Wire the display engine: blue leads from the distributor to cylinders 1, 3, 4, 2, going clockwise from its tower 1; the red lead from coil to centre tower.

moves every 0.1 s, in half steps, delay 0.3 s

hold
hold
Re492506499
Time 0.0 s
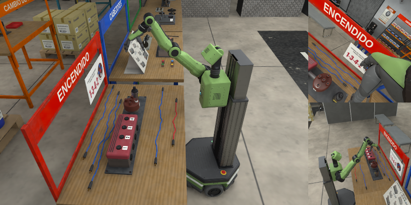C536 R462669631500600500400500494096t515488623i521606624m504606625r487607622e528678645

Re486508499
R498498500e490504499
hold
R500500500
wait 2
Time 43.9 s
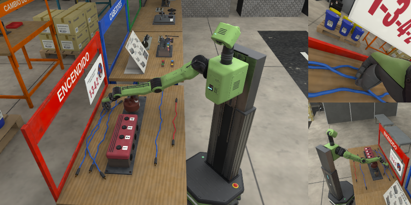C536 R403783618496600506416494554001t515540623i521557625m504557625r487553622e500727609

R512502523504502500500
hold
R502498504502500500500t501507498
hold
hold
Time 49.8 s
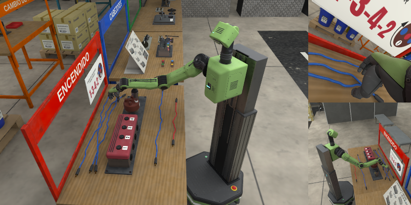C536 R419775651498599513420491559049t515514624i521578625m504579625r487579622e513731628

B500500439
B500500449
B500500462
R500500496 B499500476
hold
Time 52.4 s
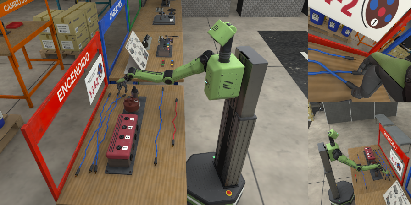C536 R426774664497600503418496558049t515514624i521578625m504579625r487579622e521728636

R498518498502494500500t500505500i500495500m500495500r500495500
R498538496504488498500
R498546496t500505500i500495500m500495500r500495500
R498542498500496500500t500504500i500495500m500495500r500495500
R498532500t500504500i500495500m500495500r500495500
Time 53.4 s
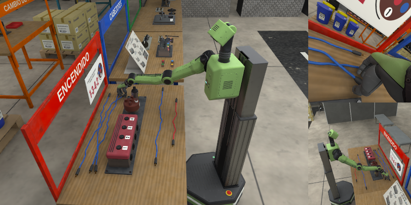C536 R425785663497600504415496552031t515522624i521568625m504569625r487569622e519726633

Rt500506500i500494500m500495500r500495500
Rt500506500i500494500m500495500r500495500
Rt500506500i500494500m500495500r500495500
Rt500507500i500494500m500495500r500494500
R500504502t500505500i500497500m500495500r500494500
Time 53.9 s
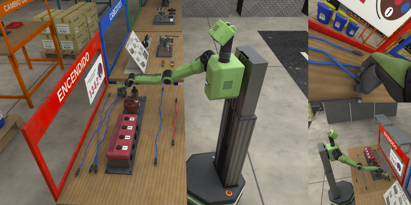C536 R425785663498600504415496552018t515527625i521560626m504561625r487561622e518726633

Rt501509498i499495498m500498499r500493500
Rt502521492i499489495m500496497
Rt504533486i499483492m500493495r501495498
Rt504535484i499481491m500492495r501494497
Rt503534485i498480491m501491496
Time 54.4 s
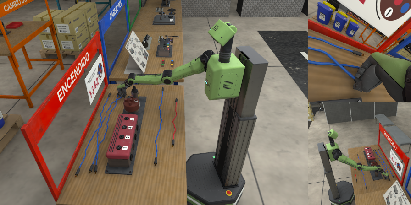C536 R425785663497600504415496552012t515529626i521556626m504557626r487553622e518726633

Rr501495498
Rt503534485
Rt503534485i501478491m500491496
hold
hold
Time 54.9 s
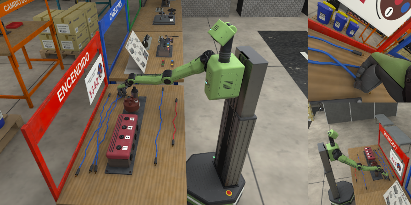C536 R425785663497600504415496552009t516532624i517557626m504556625r488550621e518726633

hold
hold
Rt502535484m501490496
hold
hold
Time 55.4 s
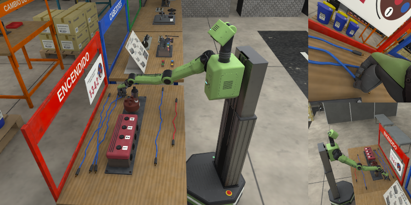C536 R425785664497600504415496552009t517532625i524556626m503555625r488551621e519726634

hold
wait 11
R500490500
R500476500500502500500
R500456500502502500500
R500442496502502502500
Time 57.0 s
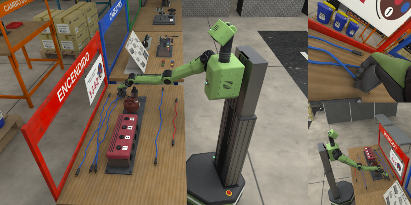C536 R425784664498600504415496552009t517532625i524556626m503555625r488551621e519727634

R496432480499506510500
R494432462494508519500
R495446446488510525500
R498464438485508530500
R503472433483508532500
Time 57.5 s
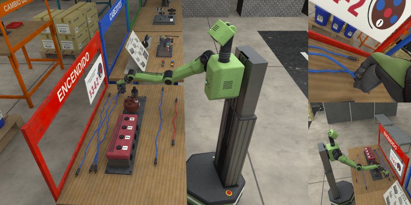C536 R424771661492600504417492555009t517532625i524556626m503555625r488551621e522731635

R510470435481506532500
R516466436479504532500
R520462440479504532500
R521460444479502532500
R521458448479500530500
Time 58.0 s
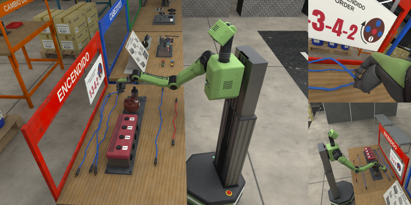C536 R425759643462592489426477564009t517532625i524556626m503555625r488551621e533742634

R521460450477498530500
R522460454477498530500
R522462456477496528500
R522464458477496528500
R524470457474494527500
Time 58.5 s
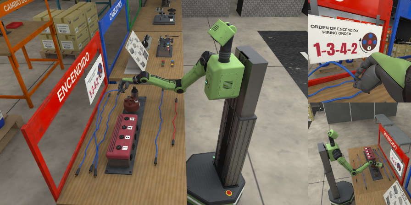C536 R430747629438573472434470569009t517532625i524556626m503555625r488551621e544749635

R526472457474492527500
R530474457472490525500
R534476456472490523500
R536478456472488523500
R540480456472488523500
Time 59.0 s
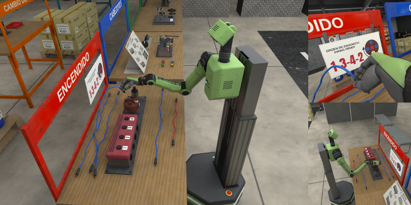C536 R435738618426550456437471572009t517532625i524556626m503555625r488551621e554754635

R544484455470486521500
R544488455470486519500
R539498452470486517500
R533508450474488517500
R514524456481492512500
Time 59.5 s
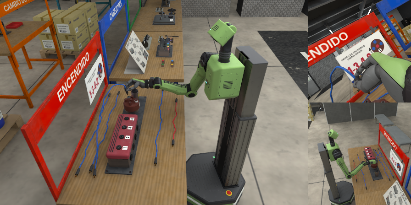C536 R446732606425520438434478572009t517532625i524556626m503555625r488551621e565759633

R497534468491498507500
R494526482
R499510494500500500500
hold
hold
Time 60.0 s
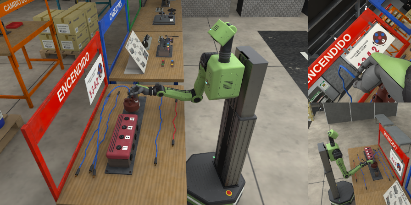C536 R450736594428501430431483571009t517532625i524556626m503555625r488551621e570763621

hold
hold
hold
hold
hold
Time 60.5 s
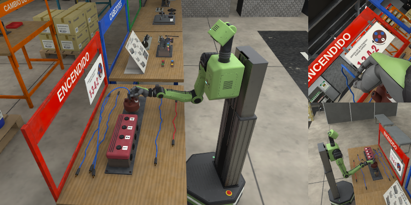C536 R450736594428501431431483571009t517532625i524556626m503555625r488551621e570763621

hold
R498506502502500504500
R498510504503498506500
R500512504502500504500
R500510502
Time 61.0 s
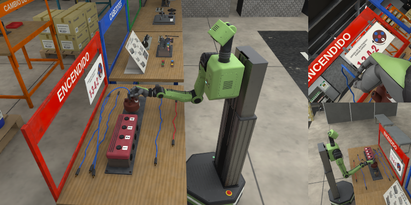C536 R450737594428501430432482571009t517532625i524556626m503555625r488551621e570763622

R500508500500500502500
R500508498
R500510498
R500508500
R500508500
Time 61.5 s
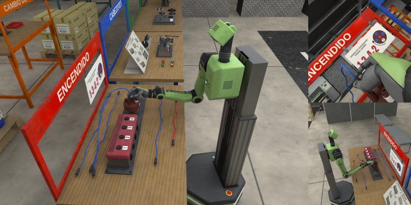C536 R450739595429500430432479570009t517532625i524556626m503555625r488551621e571763622

hold
hold
hold
hold
R498510498502502496500t503542480i494474488m502488494r500496498
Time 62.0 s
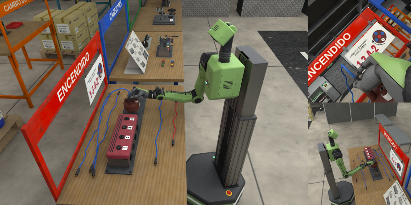C536 R450740595429500430432479570009t517532625i524556626m503555625r488551621e571763622

R496518496501502494500t503543478i494473487m502487494
R496526498501502494500i494472486r501495498
R498528498501502494500t503543477i495470486m501485493r501495498
R500532500
R500534500
R500534498501502492500
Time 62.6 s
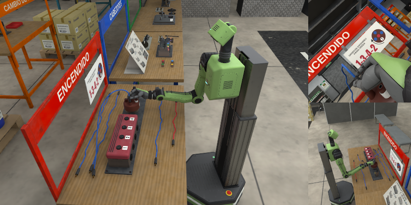C536 R450742595428502431432480570008t519534624i523558627m505556626r488551621e571763621

R500534496
R498534496
R494532497
R494532501
R494532505
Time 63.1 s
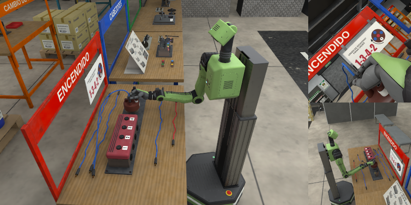C536 R450743595428502431432479570008t522536624i523561628m506558627r487552622e571763621

R496532502
R500530502
R500520500499500494500
R498510498498500496500
R498500498498500498500
